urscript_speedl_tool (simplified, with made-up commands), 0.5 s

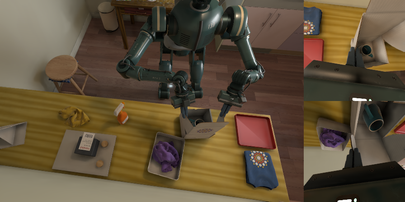R 169 756 277, 20 80 -57, 94 1 33, 2. L 369 756 281, -19 80 -57, -95 0 31, 2. Base. Camera 979, 0 90 43, 100 0 0

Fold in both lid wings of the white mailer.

right: speedl(in_tool([0.004, 0.055, 0.006, 0.39, -0.08, 0.51]), a=5)
right: rq_move(244)
left: speedl(in_tool([-0.003, 0.053, 0.007, 0.40, 0.08, -0.50]), a=5)
left: rq_move(244)
set_base([0.000, 0.000, 0.000])
